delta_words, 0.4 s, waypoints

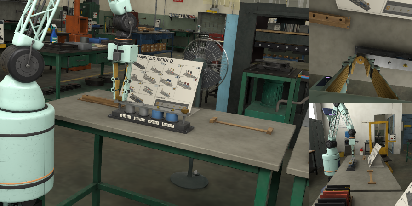R -133 375 1701, 0 100 0, 90 0 -43, 32. Base. Camera 481, 2 23 97, 100 -8 0

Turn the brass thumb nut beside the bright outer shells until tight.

R right 1 cw 17 close 9 B500500500
